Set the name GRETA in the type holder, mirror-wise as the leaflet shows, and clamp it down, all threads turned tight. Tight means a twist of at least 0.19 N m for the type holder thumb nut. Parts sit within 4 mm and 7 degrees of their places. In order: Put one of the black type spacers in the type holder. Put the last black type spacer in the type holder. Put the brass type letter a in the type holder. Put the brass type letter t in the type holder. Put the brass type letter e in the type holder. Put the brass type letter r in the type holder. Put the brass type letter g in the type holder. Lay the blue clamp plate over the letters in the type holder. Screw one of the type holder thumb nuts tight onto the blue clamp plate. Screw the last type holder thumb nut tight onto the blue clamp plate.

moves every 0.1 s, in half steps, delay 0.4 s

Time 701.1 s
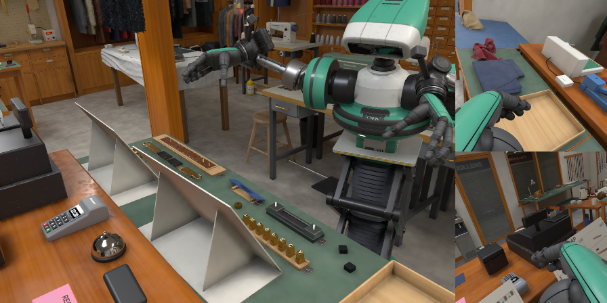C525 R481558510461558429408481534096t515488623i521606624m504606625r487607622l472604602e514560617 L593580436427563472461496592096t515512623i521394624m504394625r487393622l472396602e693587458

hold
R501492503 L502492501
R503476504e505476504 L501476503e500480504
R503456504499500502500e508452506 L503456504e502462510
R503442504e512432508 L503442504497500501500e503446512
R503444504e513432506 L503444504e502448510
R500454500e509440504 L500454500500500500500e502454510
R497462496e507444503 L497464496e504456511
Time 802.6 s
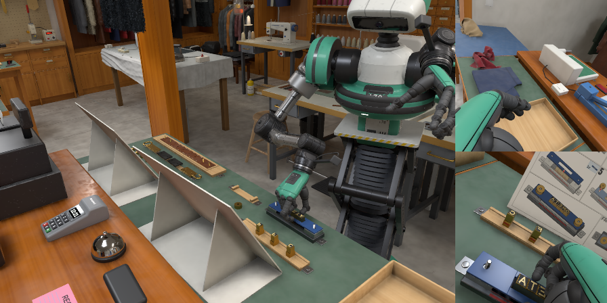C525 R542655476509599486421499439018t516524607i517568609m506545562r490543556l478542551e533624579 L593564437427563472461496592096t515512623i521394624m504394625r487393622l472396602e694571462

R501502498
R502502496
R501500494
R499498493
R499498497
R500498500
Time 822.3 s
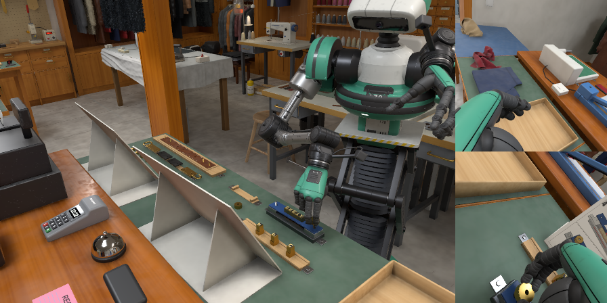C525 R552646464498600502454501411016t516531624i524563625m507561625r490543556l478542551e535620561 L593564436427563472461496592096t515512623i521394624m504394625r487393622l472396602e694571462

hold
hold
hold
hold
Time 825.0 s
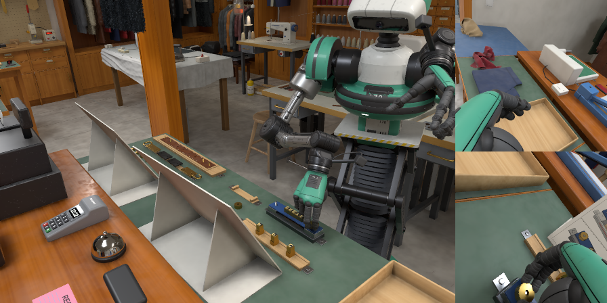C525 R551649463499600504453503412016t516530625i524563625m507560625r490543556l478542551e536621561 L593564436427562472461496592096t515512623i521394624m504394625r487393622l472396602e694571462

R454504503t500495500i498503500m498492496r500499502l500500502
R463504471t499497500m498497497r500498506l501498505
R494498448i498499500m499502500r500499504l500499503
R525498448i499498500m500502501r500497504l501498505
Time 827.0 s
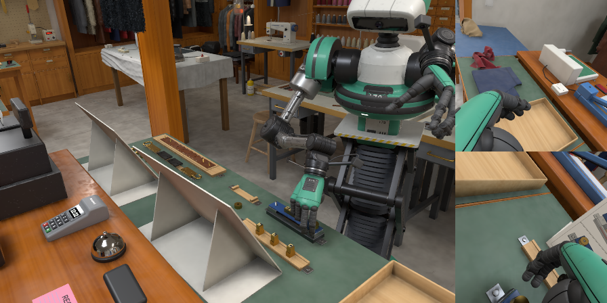C525 R550649459500600501453501412037t505516624i524569625m506569626r490540566l479539559e537621559 L593564437427563472461496592096t515512623i521394624m504394625r487393622l472396602e694571462

R449504500m499489497
R461502470t499499500i497492499e492484479
R494498448m500499500
R523498447i500499500m500501501
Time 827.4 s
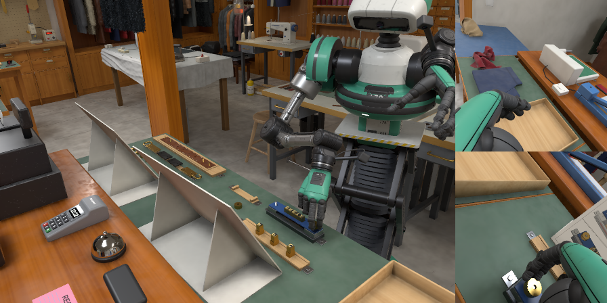C525 R554649466500600500454500411034t517526624i525571626m507578627r490540566l479539559e536623565 L594564436427562472461496592096t515512623i521394624m504394625r487393622l472396602e694571462

R548500474i500501500
R556498504t507506500
R541498535t513510500
R510500554
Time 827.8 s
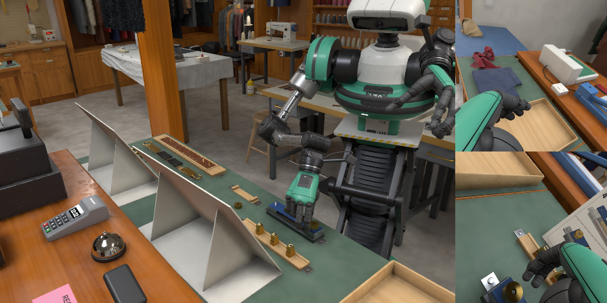C525 R547649464500600500453501412029t515525624i523569625m506568624r490540566l479539559e535620563 L593564437427563472461496592096t515512623i521394624m504394625r487393622l472396602e694571462

R476502551t501501500
R452502530t499499500
R447504499m499489497
R461504470t499499500i498491499m500494498
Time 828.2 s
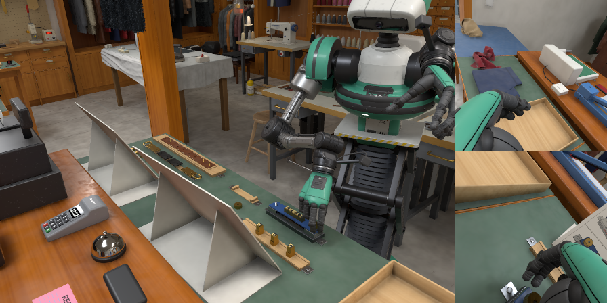C525 R555649462500600501454501411030t515524624i523569625m506569625r490540566l479539559e538622561 L593564436427563472461496592096t515512623i521394624m504394625r487393622l472396602e694571462

R496498449m500499500
R525498448i500499500m500501501
R546498473
R554498504t507505500m500501500e512506494
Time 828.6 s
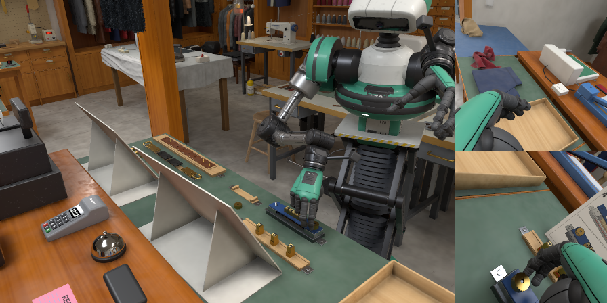C525 R549649467500600500454500411031t516525624i524573626m506570625r490540566l479539559e534622567 L593564436427562472461496592096t515512623i521394624m504394625r487393622l472396602e694571462

R541498535t512510500e498510523
R509500555e483510545
R477502549t501501500
R452504530t499499500m499494499
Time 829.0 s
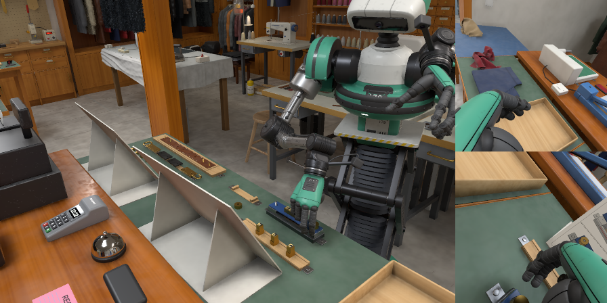C525 R549649459500600501453501412036t505518624i523568625m506569625r490540566l479539559e537621559 L593564437427563472461496592096t515512623i521394624m504394625r487393622l472396602e694571462

R448504497m499488497
R459502469i498492499m500493498
R496498449m500499500
R525498448i500499500m500502501
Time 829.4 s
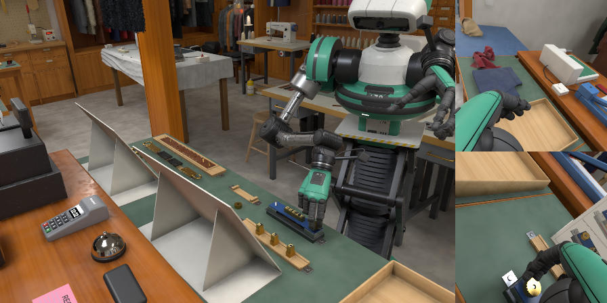C525 R554649466500600499454500411035t516526624i524571626m507579627r490540566l479539559e535622565 L594564436427562472461496592096t515512623i521394624m504394625r487393622l472396602e694571462

R546500473i500501500
R556498504
R541498535t513510500
R509500555
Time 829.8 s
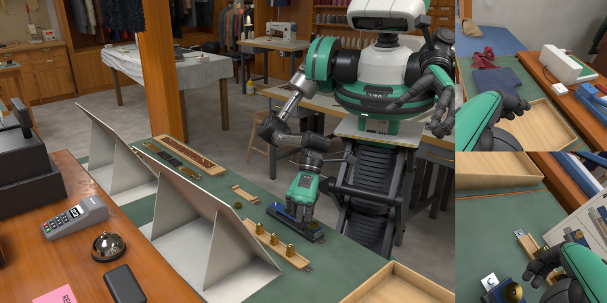C525 R547649462500600501453501412029t515524624i524568625m506567625r490540566l479539559e535621563 L593564437427563471461496592096t515512623i521394624m504394625r487393622l472396602e694571462

R474502550t501501500
R452502530t498499500e472492535
R448504497m499488497e480486506
R459502469i498492499
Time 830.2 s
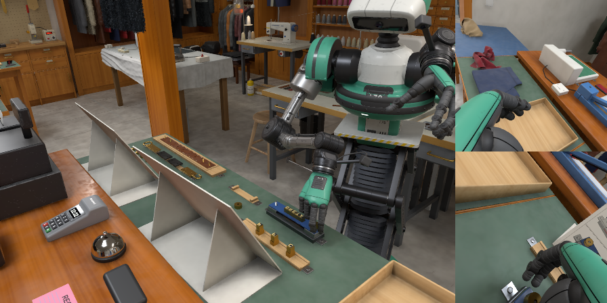C525 R556649462500600501454501411031t515523624i524569625m506569625r490540566l479539559e538622561 L593564436427562472461496592096t515512623i521394624m504394625r487393622l472396602e694571462

R496498449500500500500i499495499m500499499
R521496446i500499500m500501501
R526500464m500502501
Rt507506500
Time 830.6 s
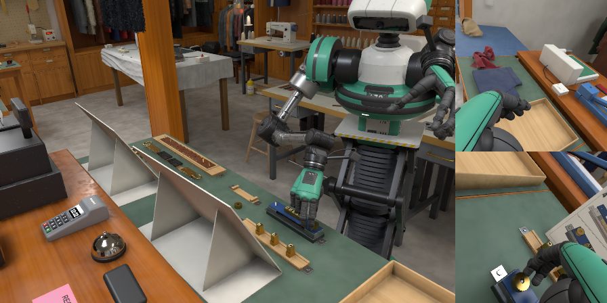C525 R550649467500600500454500411034t516525624i525576626m506571626r490540566l479539559e534621567 L593564436427562472461496592096t515512623i521394624m504394625r487393622l472396602e694571462

Rt514511501
Rt517513500
Rt519514500
R519500498t521516499
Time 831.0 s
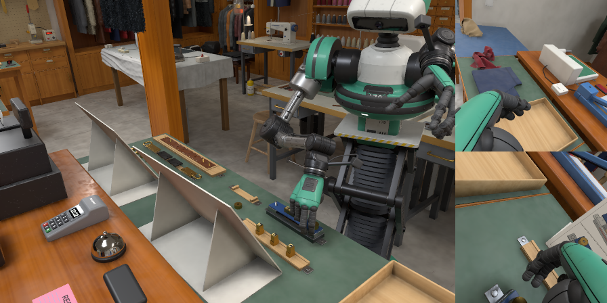C525 R549649459500600501453501412038t504516624i524569625m506569625r490540566l479539559e537620559 L593564437427563472461496592096t515512623i521394624m504394625r487393622l472396602e694571462

R541498506t522518499
R547500522t522520498
R525500545t511517496
R491502556t494498500
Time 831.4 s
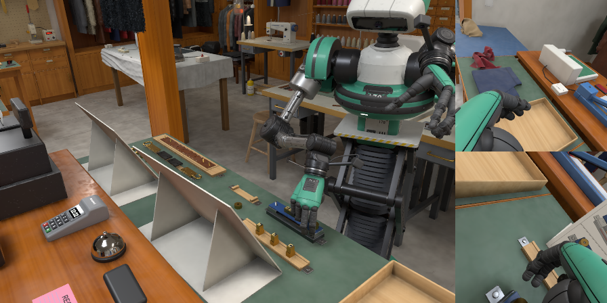C525 R549649459499600501454501411039t504516624i524569625m506569625r490540566l479539559e537620559 L593564437427563472461496592096t515512623i521394624m504394625r487393622l472396602e694571462

R460498543t489491502
R448502515m499491498
R451504483t495494501m499490497
R477502456i498492499m500497499
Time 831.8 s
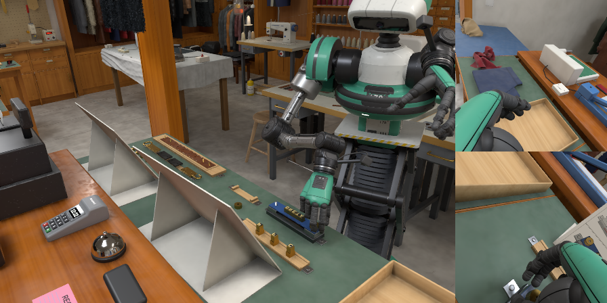C525 R556649463500600500454500411021t527534623i524569625m506570626r490540566l479539559e537622562 L594564436427562472461496592096t515512623i521394624m504394625r487393622l472396602e694571462

R510498443t499499500m500501500
R537498460i500499500e520494459
R554498490i500501500e516502481
R550498522t511509500
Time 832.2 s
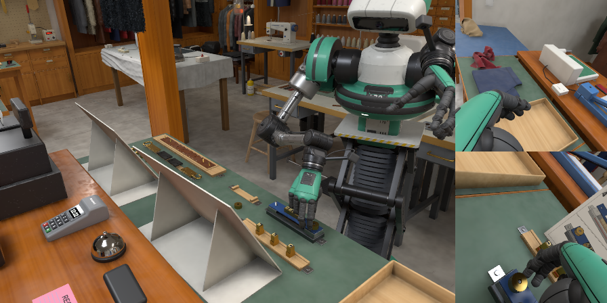C525 R549649467500600500454500411031t517526624i525573626m506570625r490540566l479539559e534622566 L593564436427562472461496592096t515512623i521394624m504394625r487393622l472396602e694571462

R524498547t510510499
R490500553t502503500
R460500541t499500500m500498500
R448502515m499491498
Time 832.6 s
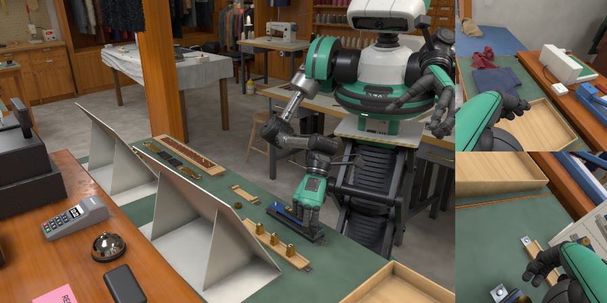C525 R552649460500600501454501411037t509517625i524568625m506569625r490540566l479539559e537621559 L593564437427563472461496592096t515512623i521394624m504394625r487393622l472396602e694571462

R452504484t499499500i498494499m500490498
R479502457i498492499m500498500
R512498443i500498500
R537498460m500502500
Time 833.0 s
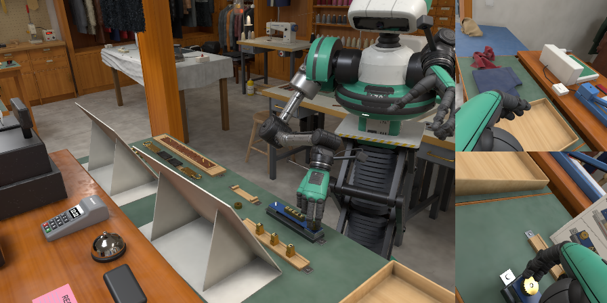C525 R553649467500600499454499411035t516525624i525575626m506576627r490540566l479539559e535622566 L594564436427562472461496592096t515512623i521394624m504394625r487393622l472396602e694571462

R552498489m500501500
R548498521t511508500
R524498547t509510499e490510535
R492502554t502503500e475504548
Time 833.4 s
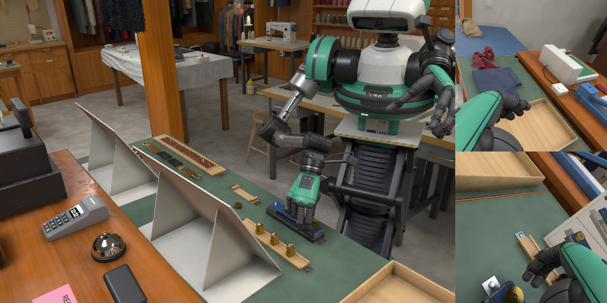C525 R548649461500600501453501412032t512521625i523568625m506568625r490540566l479539559e536621561 L593564437427563471461496592096t515512623i521394624m504394625r487393622l472396602e694571462

R462502542t499500500
R448504515m499491498
R451504483m499490498
R477500456i497492498m500497499
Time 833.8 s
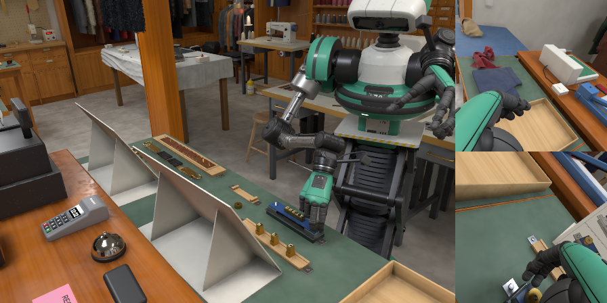C525 R556649463500600500454500411030t516525624i524569626m506571626r490540566l479539559e537622562 L593564436427562472461496592096t515512623i521394624m504394625r487393622l472396602e694571462

R512498443i499498499m500501500
R537500460
R554498490i501501501
R550498522t511508500
